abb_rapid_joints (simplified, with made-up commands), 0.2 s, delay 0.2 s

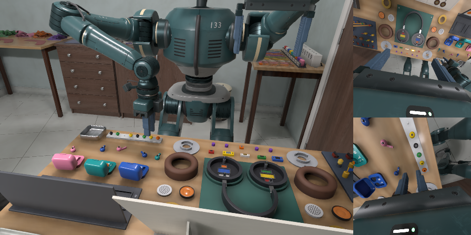R joints 108 35 -120 120 -87 66 1, 370 -125 865, 1 -1 -100, -98 18 -1, 22. L joints 136 26 -118 73 -50 98 -141, 494 175 1167, 0 0 -100, 0 -100 0, 110. Torso joints 346. Base. Camera 1017 75 1268, -87 -15 -47, -17 99 1
T_ROB_R: MoveAbsJ [108.0,34.8,-119.9,120.4,-87.2,66.4,1.4], v10, fine, tool0;
T_ROB_R: g_MoveTo 21.7;
T_ROB_L: MoveAbsJ [136.0,26.1,-118.3,72.8,-50.3,98.3,-140.8], v10, fine, tool0;
T_ROB_L: g_MoveTo 110.0;
Set_torso [345.6];
Set_base [0.0,0.0,0.0];

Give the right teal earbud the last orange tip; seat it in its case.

T_ROB_R: MoveAbsJ [106.5,31.5,-119.4,125.2,-90.6,65.5,0.7], v100, fine, tool0;
